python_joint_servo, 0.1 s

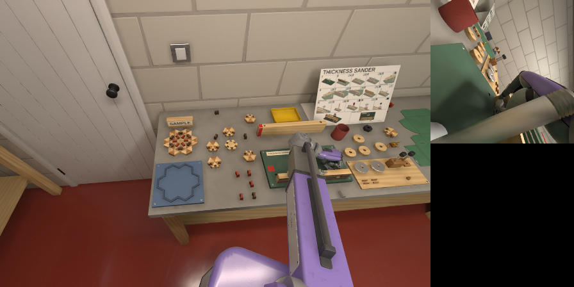R joints -3 72 135 -69 -85 82, 638 -163 46, -25 -55 -80, 38 -82 44, 0, tips 15 34 121, 16 62 122, 7 33 75, -8 29 69, -16 30 60. Torso joints 699. Base. Camera 26 196 831, 57 20 -80, 33 -94 0
arm.servo_j([-0.058, 1.248, 0.135, -1.198, -1.482, 1.423])
arm.gripper.move(0.000)
arm.move_thumb(0.015, 0.034, 0.121)
arm.move_index(0.016, 0.062, 0.122)
arm.move_middle(0.007, 0.033, 0.075)
arm.move_ring(-0.008, 0.029, 0.069)
arm.move_little(-0.016, 0.030, 0.060)
torso.move(0.699)
base.move(0.000, 0.000, 0.000)

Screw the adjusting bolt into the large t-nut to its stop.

arm.servo_j([-0.061, 1.247, 0.136, -1.200, -1.486, 1.423])
arm.move_thumb(0.015, 0.036, 0.120)
arm.move_index(0.016, 0.059, 0.121)
arm.move_ring(-0.008, 0.029, 0.068)
arm.move_little(-0.016, 0.031, 0.060)
